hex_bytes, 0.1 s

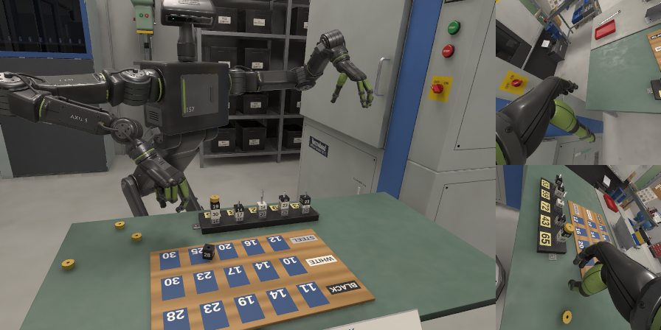R -192 386 731, 0 100 0, 96 0 -28, 34, tips 15 23 125, 24 71 126, 6 72 125, -10 40 66, -22 39 60. L 353 143 1060, 0 100 0, -71 0 70, 96, tips 15 12 123, 21 -106 124, 4 -106 125, -13 -107 122, -28 -104 102. Base. Camera 480, 1 34 94, 100 -3 0

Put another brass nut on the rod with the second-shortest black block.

79775386C80680A735A4F800800800800800800800800800800800800800800800800800800800800800000800800800800800800800800800800800800800800800800800800
